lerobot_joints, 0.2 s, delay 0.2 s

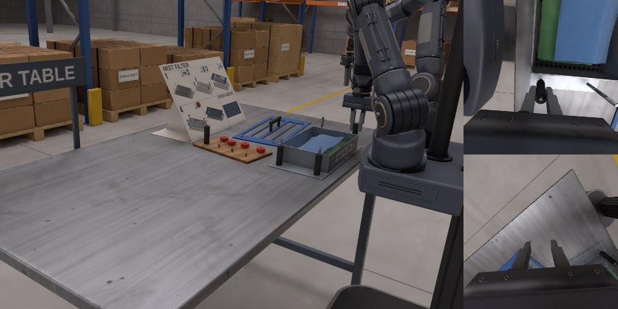R joints 17 10 -7 98 -19 65 -72, 389 -414 192, 0 0 -100, -82 57 0, 38. L joints -51 53 13 100 -27 49 -9, 270 -159 79, 0 0 -100, 100 0 0, 19. Torso joints 540. Base. Camera -144 1409 491, 49 -81 -33, -85 -53 5
{"right_j1.pos": 16.6, "right_j2.pos": 9.9, "right_j3.pos": -7.4, "right_j4.pos": 98.2, "right_j5.pos": -18.7, "right_j6.pos": 64.7, "right_j7.pos": -71.8, "right_grip.pos": 34, "left_j1.pos": -50.6, "left_j2.pos": 52.5, "left_j3.pos": 12.5, "left_j4.pos": 100.0, "left_j5.pos": -26.8, "left_j6.pos": 49.1, "left_j7.pos": -8.8, "left_grip.pos": 17, "t1.pos": 540.1, "forward.pos": 0.0, "left.pos": 0.0, "turn_left.pos": 0.0}

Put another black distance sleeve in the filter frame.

{"right_j1.pos": 16.6, "right_j2.pos": 9.9, "right_j3.pos": -7.4, "right_j4.pos": 98.2, "right_j5.pos": -18.7, "right_j6.pos": 64.7, "right_j7.pos": -71.8, "right_grip.pos": 34, "left_j1.pos": -50.6, "left_j2.pos": 53.8, "left_j3.pos": 12.0, "left_j4.pos": 100.3, "left_j5.pos": -27.3, "left_j6.pos": 47.6, "left_j7.pos": -8.5, "left_grip.pos": 8, "t1.pos": 540.1, "forward.pos": -0.1, "left.pos": 0.0, "turn_left.pos": 0.0}
